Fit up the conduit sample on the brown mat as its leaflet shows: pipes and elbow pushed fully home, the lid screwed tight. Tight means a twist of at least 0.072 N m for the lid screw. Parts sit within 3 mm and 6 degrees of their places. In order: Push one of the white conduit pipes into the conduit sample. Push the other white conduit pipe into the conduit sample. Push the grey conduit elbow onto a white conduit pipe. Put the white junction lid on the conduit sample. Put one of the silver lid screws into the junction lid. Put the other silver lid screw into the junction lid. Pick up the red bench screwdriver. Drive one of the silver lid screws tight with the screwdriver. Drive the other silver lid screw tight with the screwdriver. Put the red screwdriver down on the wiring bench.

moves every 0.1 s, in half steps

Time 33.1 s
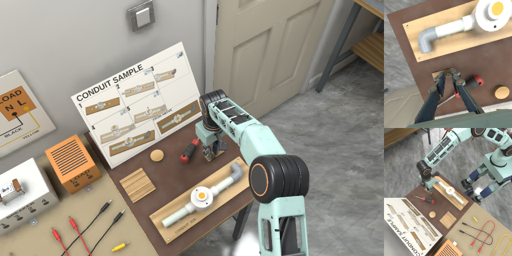C557 R511759391500600499418500443019e539651317

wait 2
R498506501501500502500
R498510501
R500512500
R500510500
hold
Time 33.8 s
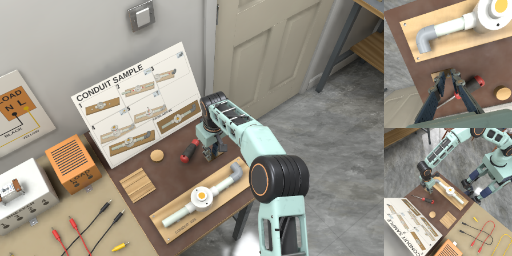C557 R511761391500600499418499443019e539652318

R500502500
R500500500500500500480
hold
hold
hold
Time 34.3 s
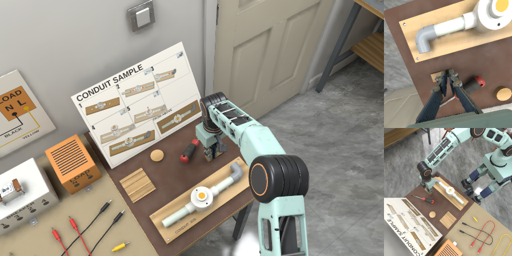C557 R511761391500600499418499443008e539652318

hold
hold
hold
hold
R500490500
R500476500
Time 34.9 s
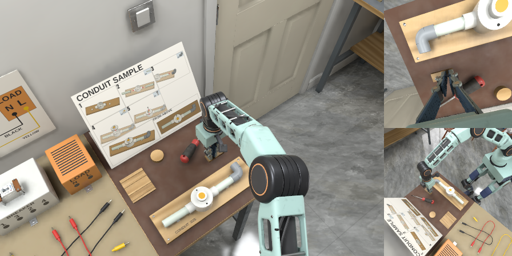C557 R511761391500600499418499443007e539652318

R499458498
R500444496
R499428479
R497422457
R492446427e515430448
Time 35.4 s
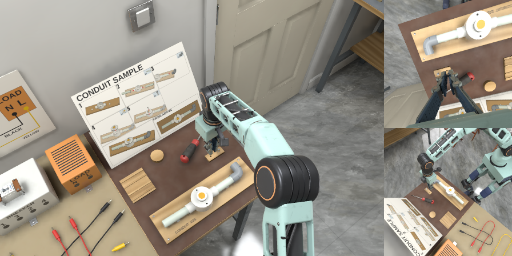C557 R511744387500600500418500443007e540640310

R489478406
R488496397
R487498395
R489500394
R490502396
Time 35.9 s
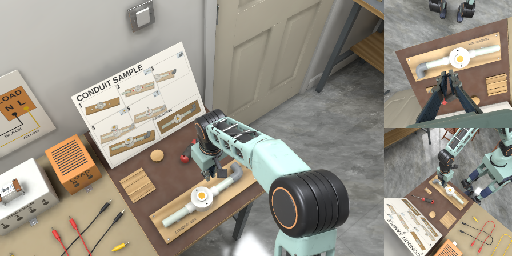C557 R508741359500600500418500443007e541622293

R491510409
R491518425
R494524457
R499526484
R501518497
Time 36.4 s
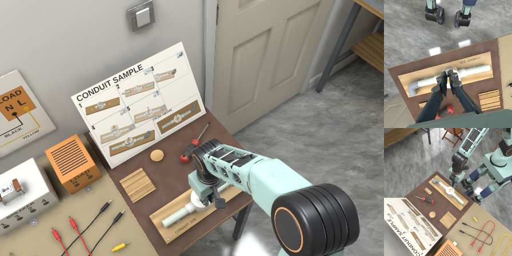C557 R506746343500600499418500443007e540617286

hold
hold
hold
R500502500
R500504500
R502506499
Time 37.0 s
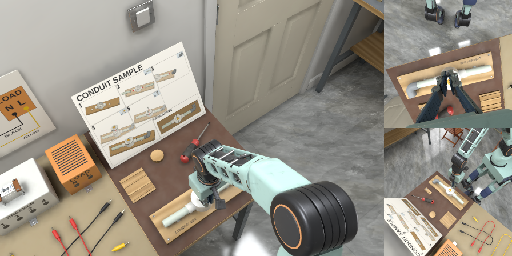C557 R506747342500600499418499443007e540618287

R502506499
R500506500
R500506500
R500506500
R500506500
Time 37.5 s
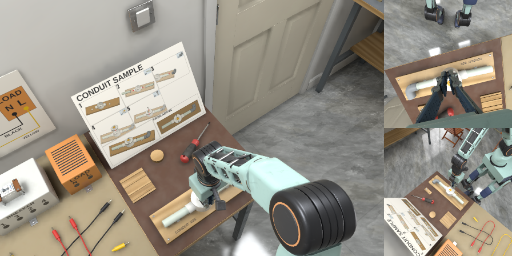C557 R506749342500600499418499443007e540618288

hold
hold
hold
R500504500
R500508500
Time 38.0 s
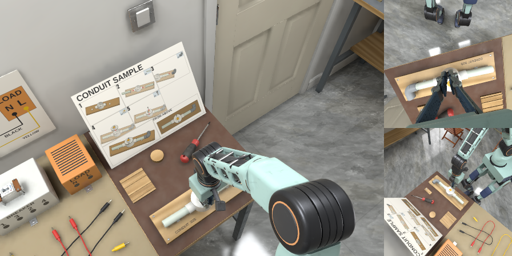C557 R506750342500600499418499443007e540619288

R500510500
R500508500500500500512
hold
hold
hold
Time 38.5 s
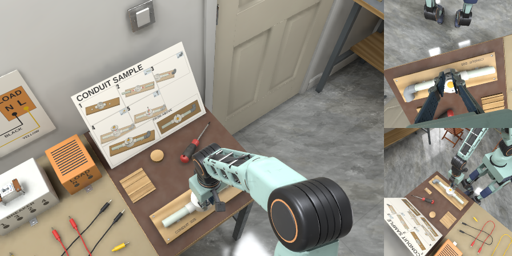C557 R506751342500600499418499443020e539619289

hold
hold
R500482500
R501466506
R509466537
R515476573
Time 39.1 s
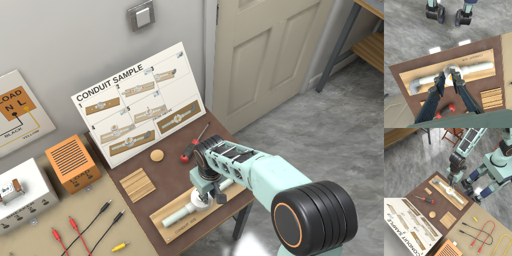C557 R507745348500600499418500443020e540618288

R520490596
R520498605
R521504607e513554563
R521504607e512560561
R523504606
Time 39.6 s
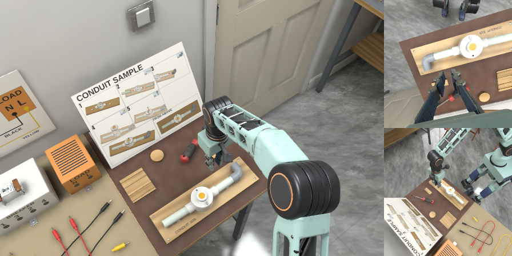C557 R513745374500600498418499443020e543632304

R520506605
R518514597
R516526582
R510542555
R503554528
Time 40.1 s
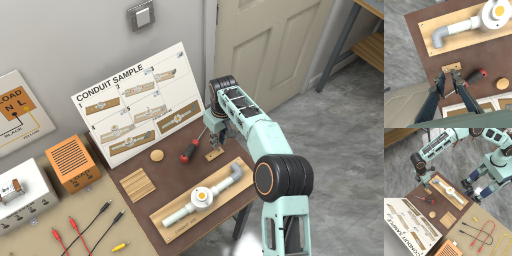C557 R517752397499600498418498443020e541652318

R500548512
R499534503
R500518500
R500506500
hold
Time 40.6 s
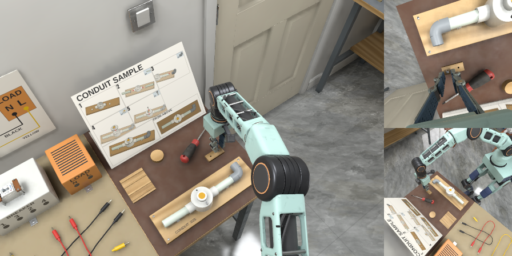C557 R517759398500600499418499443020e541657320

hold
R500506500
R500512500
R500514500
R498510501
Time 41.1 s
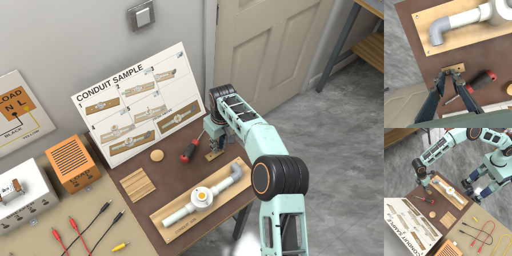C557 R517761398500600499418499443019e541657320

R498506501
hold
hold
R500500500500498500480
hold
R500500500500500500500
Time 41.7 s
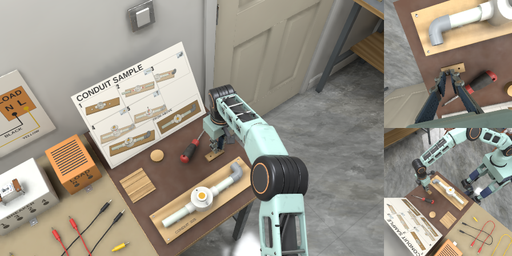C557 R517761398500600499418499442011e541658321

hold
hold
hold
hold
hold
R500490500
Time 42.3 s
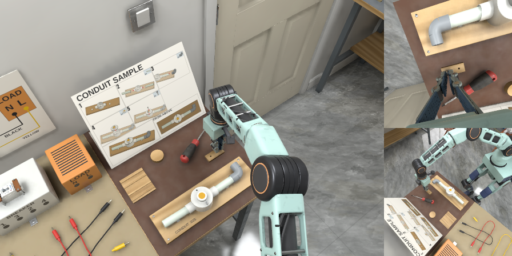C557 R517761398500600499418499443007e541658321

R500478500
R500460500
R501444497
R494428483
R483420466
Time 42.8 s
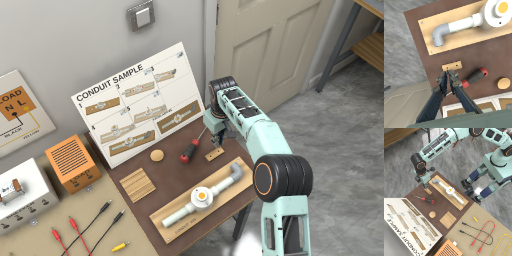C557 R517749397499600500418499443007e541651317

R469442439
R461474418
R455492408e499436449
R454496406
R454500406
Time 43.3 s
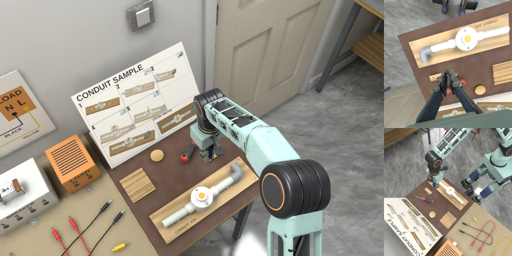C557 R506741376500600500418500443007e540632304

R455502408
R459510419
R468518433
R480524460
R494526487
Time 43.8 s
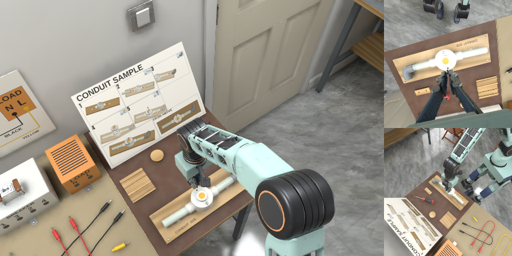C557 R497744356500600500418500442007e536624295

R500518500
hold
hold
hold
R500504500
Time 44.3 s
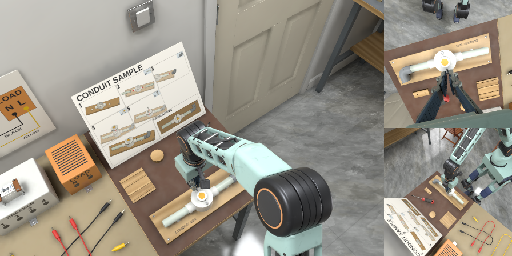C557 R497746356500600499418499442007e536625296

R502508499501500502500
R500508500
R501504502
R500504500
R500506500
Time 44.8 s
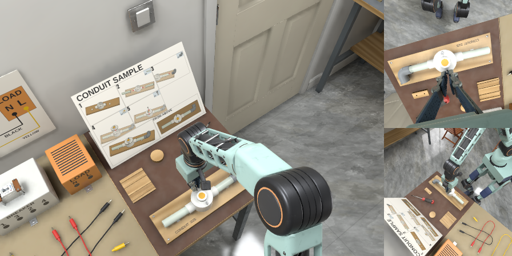C557 R497748356499600500418499442007e536625297

R500506500
R500506500
hold
R500502500
hold
hold
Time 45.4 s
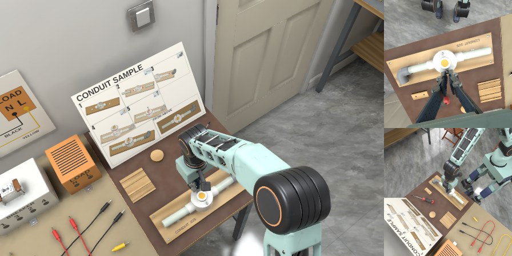C557 R497749356499600500418499442007e536626297

R500504500
R500508500
R500510500
R500508500502500499512
R500506500
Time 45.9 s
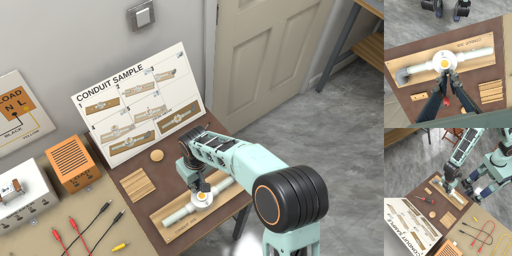C557 R497751356499600500418499443009e535627298

hold
hold
hold
hold
R500482500
R501464502499496498532
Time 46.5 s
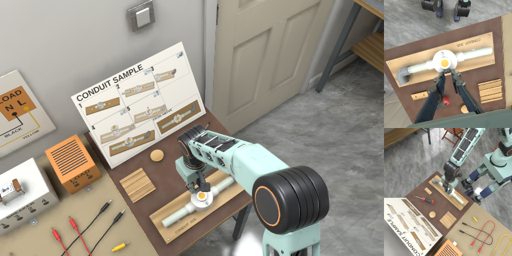C557 R497749356500600500418500442020e535626297

R498464513499480487500
R494474528500460474500
R490490537502448466500
R494498539503444463500
R493502542502440461500
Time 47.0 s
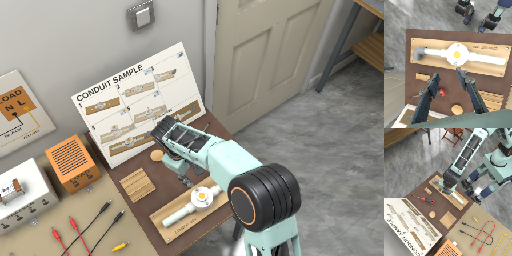C557 R496744364525597506452518414052e526630300

R491502543502440461500
R492504540502440461500
R492504540504438460500e454528510
R491502543504440460500
R491502543502440461500
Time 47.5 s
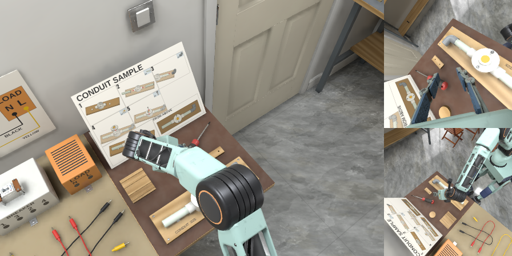C557 R493745376548582529515525404052e513638304

R490502541503440463500
R490502541503440463500
R490502541502440461500
R489502542503440463500
R490504541503440463500
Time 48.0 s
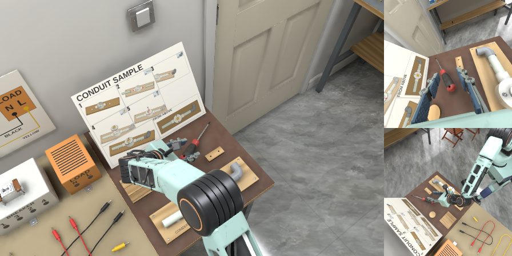C557 R491746388549564559570511430052e505641302

R492510536502446466500
R494534525501462476500
R497554514502478487500
R500550507e493530519
R501536502
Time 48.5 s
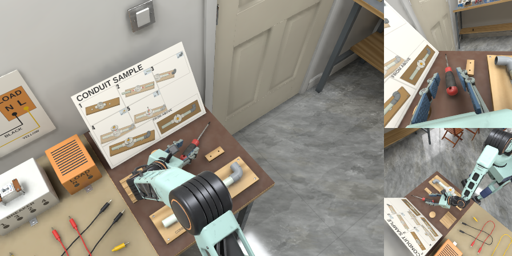C557 R489755393542556571586499450052e500647304

R500518500
hold
hold
hold
R500512500
R500522500
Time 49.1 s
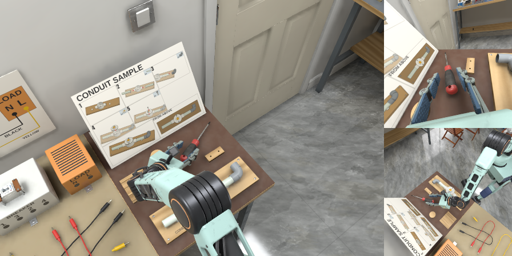C557 R489758392542556571586500450052e500649306

R500528500
R500528500
R499528498
R499522498
R500512500
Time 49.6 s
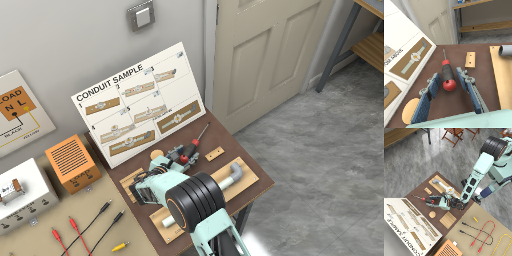C557 R489765392542556571586500450052e498654307

hold
hold
R499498498500500500476
hold
R500500500
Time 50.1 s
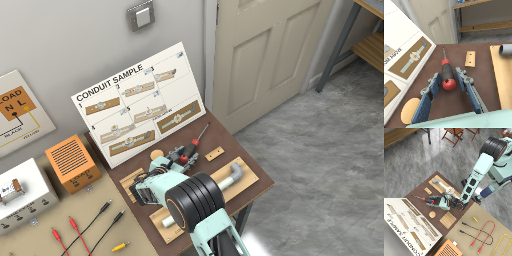C557 R489765392542556571586500450042e498654307

hold
hold
hold
R500502500500500500494
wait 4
R500484500
